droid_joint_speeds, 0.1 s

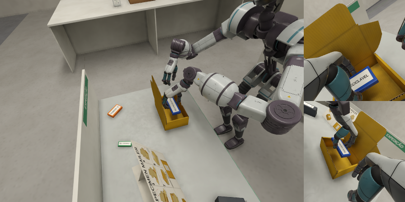R joints 60 37 -25 123 47 -91 15, 660 -152 139, 0 0 -100, 86 50 0, 42, tips 21 27 153, 30 89 155, 5 89 154. L joints 102 39 -83 111 44 -78 69, 741 43 114, 0 0 -100, -100 9 0, 53, tips 21 -19 153, 30 -92 155, 6 -92 155. Torso joints 430. Base. Camera 1061 719 904, -19 -68 -71, -94 34 -8

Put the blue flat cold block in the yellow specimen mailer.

[0.00, 0.00, 0.01, -0.01, 0.01, 0.01, -0.01, 0.65, 0.000, 0.000, 0.000, 0.000, 0.000, 0.000, 0.000, 0.000, 0.000, -0.21, -0.08, -0.11, -0.15, -0.26, 0.17, 0.07, 0.68, 0.000, 0.000, 0.000, 0.000, 0.000, 0.000, 0.000, 0.000, 0.000, -0.001, 0.000, 0.000, 0.00]
